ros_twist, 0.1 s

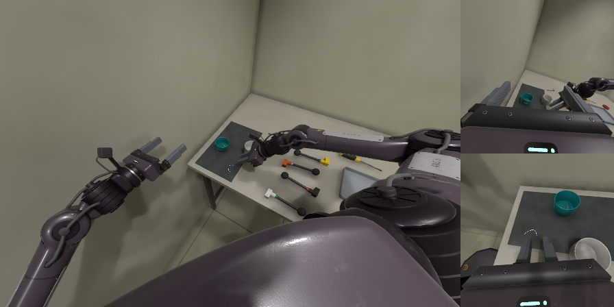R 488 -246 75, 44 50 -74, 76 -65 1, 23. L 494 22 292, 59 -80 -7, -77 -59 25, 110. Camera 121 -30 661, 56 -24 -79, -39 -92 0

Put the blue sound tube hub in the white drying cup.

right_twist: {linear: {x: 0.004, y: 0.010, z: -0.009}, angular: {x: 0.00, y: 0.00, z: 0.00}}
right_gripper: {position: 0.023}
left_twist: {linear: {x: 0.000, y: 0.000, z: 0.000}, angular: {x: 0.00, y: 0.00, z: 0.00}}
left_gripper: {position: 0.110}
